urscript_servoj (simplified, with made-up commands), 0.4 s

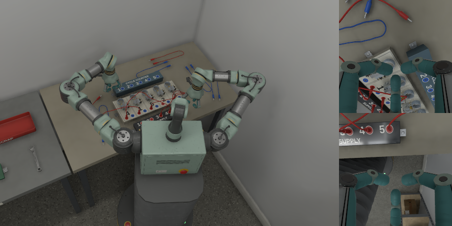R joints 110 42 -100 127 -108 101 -31, 383 -169 186, 0 0 -100, -13 -99 0, 24, tips 0 -20 132, 17 10 133, -17 10 132. L joints 96 49 -95 94 -121 108 38, 524 299 135, 0 0 -100, 89 46 0, 15, tips 0 18 130, 12 -7 129, -12 -7 129. Torso joints 377. Base. Camera -622 194 1540, 56 -14 -81, -7 -99 11
right: servoj([1.9200, 0.7405, -1.7450, 2.2242, -1.8834, 1.7671, -0.5426])
right: rq_move(213)
right: set_thumb([0.000, -0.020, 0.132])
right: set_index([0.017, 0.010, 0.133])
right: set_middle([-0.017, 0.010, 0.132])
left: servoj([1.6759, 0.8600, -1.6601, 1.6451, -2.1048, 1.8791, 0.6564])
left: rq_move(229)
left: set_thumb([0.000, 0.018, 0.130])
left: set_index([0.012, -0.007, 0.129])
left: set_middle([-0.012, -0.007, 0.129])
set_torso([0.377])
set_base([0.000, 0.000, 0.0000])

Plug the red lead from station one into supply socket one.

right: rq_move(212)
right: set_thumb([0.000, -0.020, 0.133])
right: set_index([0.018, 0.010, 0.132])
left: servoj([1.5303, 0.8528, -1.6218, 1.3609, -2.1440, 1.7866, 0.9157])
left: rq_move(213)
left: set_thumb([0.000, 0.020, 0.132])
left: set_index([0.017, -0.010, 0.132])
left: set_middle([-0.017, -0.010, 0.132])
set_base([0.000, 0.000, 0.0006])
